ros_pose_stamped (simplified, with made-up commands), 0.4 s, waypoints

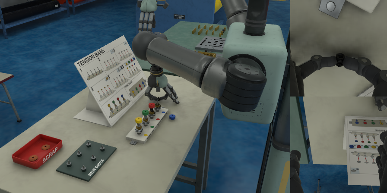R 528 -400 304, 0 0 -100, 0 100 0, 126, tips 0 -75 145, 23 74 147, 0 74 147, -23 74 147. L 429 -232 6, -4 -15 -99, 97 23 -7, 8, tips 0 16 129, 23 -88 140, 0 -10 130, -23 -82 143. Base. Camera 89 1028 701, 27 -84 -46, -95 -30 -1
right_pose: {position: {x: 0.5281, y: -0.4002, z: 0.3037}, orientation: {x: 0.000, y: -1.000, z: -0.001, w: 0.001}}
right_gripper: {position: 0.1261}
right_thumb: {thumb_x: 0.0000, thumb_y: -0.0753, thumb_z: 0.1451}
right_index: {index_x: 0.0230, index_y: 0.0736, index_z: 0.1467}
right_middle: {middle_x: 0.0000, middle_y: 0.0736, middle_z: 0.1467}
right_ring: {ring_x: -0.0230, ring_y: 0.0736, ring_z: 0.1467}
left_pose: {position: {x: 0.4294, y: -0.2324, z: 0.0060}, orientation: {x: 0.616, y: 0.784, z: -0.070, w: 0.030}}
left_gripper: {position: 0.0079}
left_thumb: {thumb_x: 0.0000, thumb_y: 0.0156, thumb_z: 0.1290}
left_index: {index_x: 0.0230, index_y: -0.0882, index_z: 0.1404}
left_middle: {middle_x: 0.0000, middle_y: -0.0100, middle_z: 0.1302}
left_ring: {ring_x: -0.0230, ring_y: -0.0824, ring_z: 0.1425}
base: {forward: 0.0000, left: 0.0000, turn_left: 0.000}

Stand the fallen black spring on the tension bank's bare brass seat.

right_pose: {position: {x: 0.5280, y: -0.4000, z: 0.3039}, orientation: {x: 0.000, y: -1.000, z: 0.000, w: 0.001}}
left_pose: {position: {x: 0.4290, y: -0.2322, z: 0.0076}, orientation: {x: 0.721, y: 0.689, z: -0.071, w: 0.023}}
left_gripper: {position: 0.0000}
left_thumb: {thumb_x: 0.0000, thumb_y: 0.0128, thumb_z: 0.1276}
left_index: {index_x: 0.0230, index_y: -0.0915, index_z: 0.1379}
left_middle: {middle_x: 0.0000, middle_y: -0.0061, middle_z: 0.1284}
left_ring: {ring_x: -0.0230, ring_y: -0.0820, ring_z: 0.1427}
base: {forward: 0.0000, left: -0.0001, turn_left: 0.000}
